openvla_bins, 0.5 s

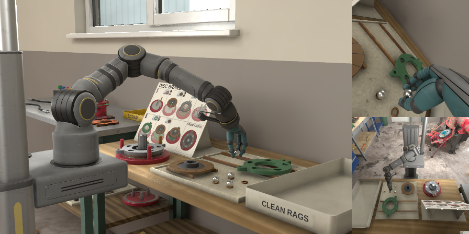R 195 118 1459, 0 99 16, 72 -11 69, 15, tips 13 25 104, 20 51 105, 6 54 105. Base. Camera 460, 0 -99 -17

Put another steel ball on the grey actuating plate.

61 107 187 128 88 121 37 127 129 128 128 128 128 128 126 128 128 128 128
